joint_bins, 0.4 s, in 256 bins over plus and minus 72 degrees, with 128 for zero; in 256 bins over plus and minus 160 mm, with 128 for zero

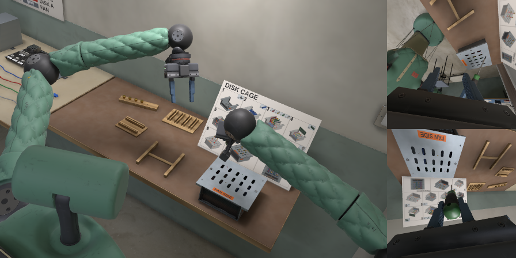R joints 113 48 -85 128 -98 75 -120, 659 -76 281, 58 28 -77, -42 91 2, 32. L joints 107 45 -80 99 137 -97 -65, 676 138 326, -34 -41 -85, 76 -65 1, 54. Torso joints 505. Base. Camera -243 -411 1034, 70 37 -61, 55 -82 13

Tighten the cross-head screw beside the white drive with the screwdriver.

133 124 120 103 162 163 161 1 128 130 128 128 128 126 127 126 127 128 128 128
